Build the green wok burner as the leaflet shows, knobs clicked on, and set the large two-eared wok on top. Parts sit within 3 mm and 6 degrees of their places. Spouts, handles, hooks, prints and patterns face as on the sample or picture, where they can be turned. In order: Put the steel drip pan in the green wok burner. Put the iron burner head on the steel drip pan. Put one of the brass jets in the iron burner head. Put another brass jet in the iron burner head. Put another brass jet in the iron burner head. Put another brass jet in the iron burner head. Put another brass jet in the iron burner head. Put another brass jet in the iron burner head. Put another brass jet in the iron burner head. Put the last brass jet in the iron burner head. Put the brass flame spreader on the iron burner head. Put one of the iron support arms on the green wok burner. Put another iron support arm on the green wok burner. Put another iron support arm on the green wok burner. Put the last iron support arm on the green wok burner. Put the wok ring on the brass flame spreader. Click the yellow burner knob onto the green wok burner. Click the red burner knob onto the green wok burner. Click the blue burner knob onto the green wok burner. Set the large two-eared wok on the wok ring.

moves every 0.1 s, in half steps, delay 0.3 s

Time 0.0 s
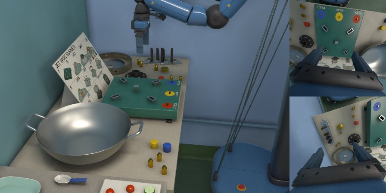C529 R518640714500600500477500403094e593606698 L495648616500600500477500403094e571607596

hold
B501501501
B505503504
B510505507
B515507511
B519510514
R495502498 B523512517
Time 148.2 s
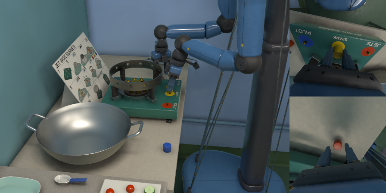C529 R518708673500600500593500535045e597637668 L525698613476597504484500401030e594637553

L500510500
L500512500
L500516500
L500522500
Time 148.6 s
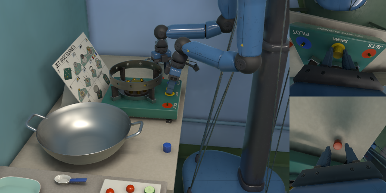C529 R518708673500600500593500535045e597637668 L525700613476597504484500401030e594637553

L500526500
L500530500499500498500
L496500502500500500500
L498498501
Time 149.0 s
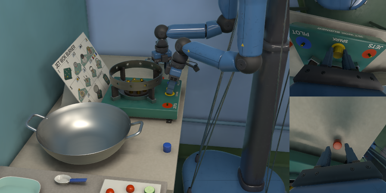C529 R519708673500600500593500536045e597637668 L525701613475597504484500401030e594637553

L498498501499500498500
hold
hold
hold
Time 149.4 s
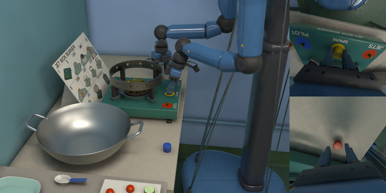C529 R518708673500600500593500535045e597637668 L525701613476597504484500401030e594637553

L501498502
L501496502
hold
L501496502500500500500
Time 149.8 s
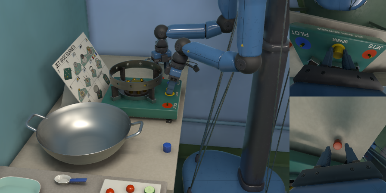C529 R518708673500600500593500535045e597637668 L525701613476597504484500401030e594637553

hold
hold
L500500500
hold
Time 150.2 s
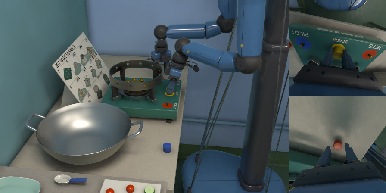C529 R518708673500600500593500535045e597637668 L525701613476597504484500401030e594637553

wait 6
R500502500 L500500500500500500510
R500508500 L500500500500500500509
R500516500
R500524500
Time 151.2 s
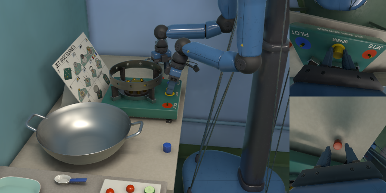C529 R518708673500600500593500535045e597637668 L525701613476597504484500401030e594637553

R500530500
R500526500
R500520500
R500510500
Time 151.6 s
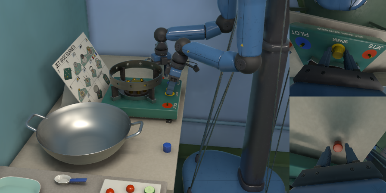C529 R518712673500600500593500535045e596637668 L525701613476597504484500401039e594637553

hold
hold
R500500500500500500460
R500500500500500500460
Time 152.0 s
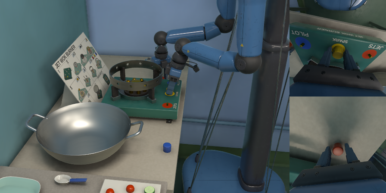C529 R518716673500600500593500535045e595637668 L525701613476597504484500401039e594637553

R500498500500500500460
hold
hold
R500500500500500500469
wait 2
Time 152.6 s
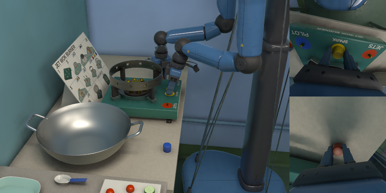C529 R518716673500600500593500535031e595637668 L525701613476597504484500401039e594637553

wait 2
R500492500 L500490500
R500474500 L500472500
R503452492 L499454489
R507430479 L498442470499500498500
R515426454 L496456442499500494506
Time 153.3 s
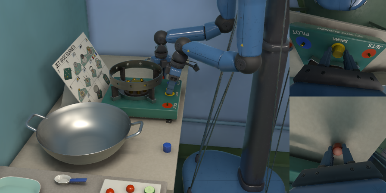C529 R518714673500600500593500535030e596637668 L525699613476597504484500401039e594637553

R523438429 L493488414498500492500
R529456410 L492512399498500492500
R531470400 L491520395498500492500
R532480397 L489522396496498493500
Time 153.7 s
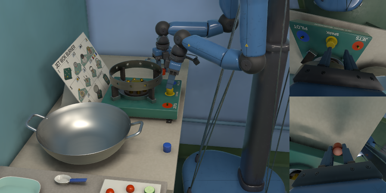C529 R520700665500600501594500535030e600637668 L525690604479598504484500401039e598636551

R532484397 L489522396496498493500
R530484398 L491520395498500492500
R529486396 L490520394496500493500
R524484395 L490522394496500493500
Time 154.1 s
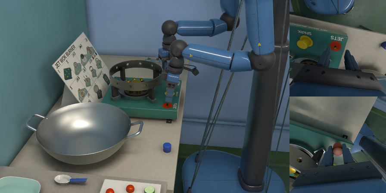C529 R527693644500600501593500535030e602636673 L523694580485599503485500401045e607635553

R516484392 L490522394496500493500
R502484392 L490520394496500493500
R489484392 L490520394497500490500
R473484395 L489520396497500490500
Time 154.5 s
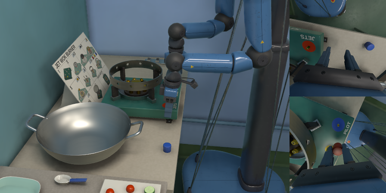C529 R533690621500600501593500536030e595637673 L521698557491600502484501401045e606635561

R456484401 L490520402496500493500
R453500418 L493522423496500493500
R462528441 L495526453
R476544465 L496522479
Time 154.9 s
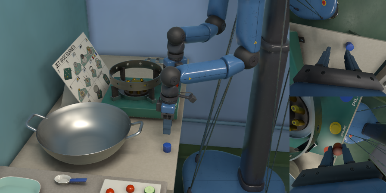C529 R529686598500600501594500535030e582637660 L519703534497600501484501401045e596637564

R488544486
R499530498
R501512502
hold
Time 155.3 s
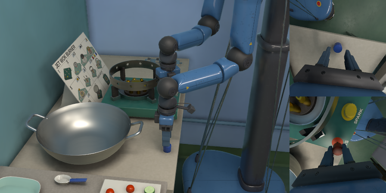C529 R522693586500600501593499535030e572634648 L518708525500600501484501401045e589637561

R500500500
hold
R500502500
R501504502
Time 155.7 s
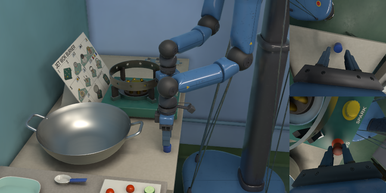C529 R522696586500600500593500535030e572634648 L518708525500600500484500401045e589637561

R501506502
R500508500
R500510500
R500510500
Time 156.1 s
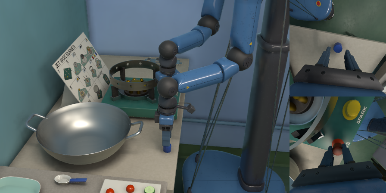C529 R522696586500600500593500536030e572634648 L518708525500600500484500401045e589637561

R500512500
R500510500
R500510500
R500510500
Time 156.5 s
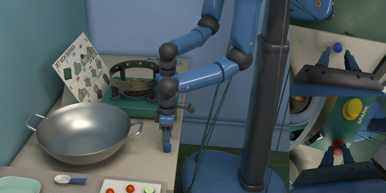C529 R522699586500600500593500535030e572634648 L518708525500600500484500401045e589637561

R500510500
R500514500
R500518500
R500524500
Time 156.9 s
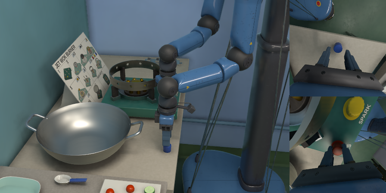C529 R522701586500600500593500535030e572633647 L518707525500600500484500401045e589637561

R500528500
R501534502
R497502499
R497500499
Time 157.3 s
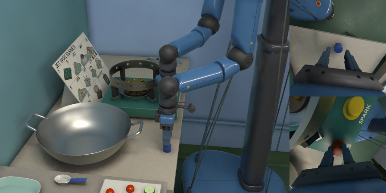C529 R522701586500600500594500535030e571633647 L518707526500600500484500401045e589637561

hold
hold
hold
hold
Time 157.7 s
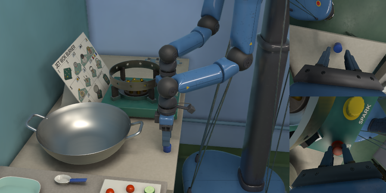C529 R522701586500600500593500535030e572634648 L518708525500600500484500401045e589638561

R499498498
hold
hold
hold
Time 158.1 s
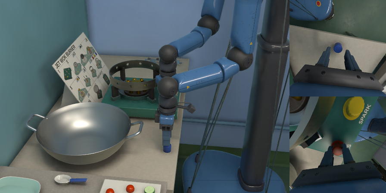C529 R522701586500600500594500535030e571633647 L518707525500600500484500401045e589637561

R499498498500500500510 L502508499
R499498498500500500509 L501518497
L499526498
L500530500
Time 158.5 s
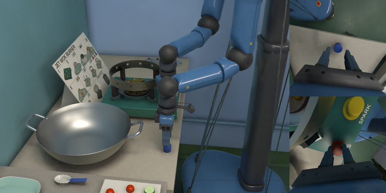C529 R522701586500600500593500535030e572633647 L518708525500600500484500401045e589637561

L500528500
L500520500
L500510500
hold
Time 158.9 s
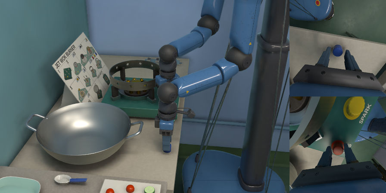C529 R521701586500600500593500535039e572633647 L518714525500600500484500401045e588637561

hold
L502500499500500500460
L502500499500500500460
L500500500500500500460
hold
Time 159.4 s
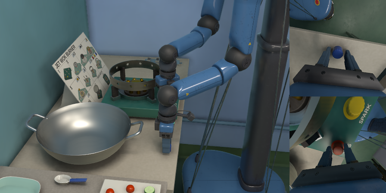C529 R521701586500600500593500535039e572633647 L518716525500600500484500401045e587637560

hold
L500498500500500500467
hold
hold
